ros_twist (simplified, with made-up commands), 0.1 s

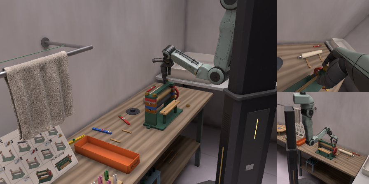R 526 178 240, 0 0 -100, 95 -31 0, 24, tips 19 29 149, 19 91 151, 8 52 89, -14 48 80. Base. Camera -1039 855 866, 88 -27 -39, -31 -95 -3

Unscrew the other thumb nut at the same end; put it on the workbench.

twist: {linear: {x: -0.080, y: -0.059, z: 0.002}, angular: {x: 0.00, y: 0.00, z: 0.00}}
gripper: {position: 0.019}
thumb: {thumb_x: 0.000, thumb_y: 0.000, thumb_z: 0.000}
index: {index_x: 0.000, index_y: -0.014, index_z: -0.005}
middle: {middle_x: 0.000, middle_y: 0.000, middle_z: 0.000}
ring: {ring_x: 0.000, ring_y: 0.000, ring_z: 0.000}
cmd_vel: {linear: {x: 0.001, y: 0.000}, angular: {z: 0.01}}
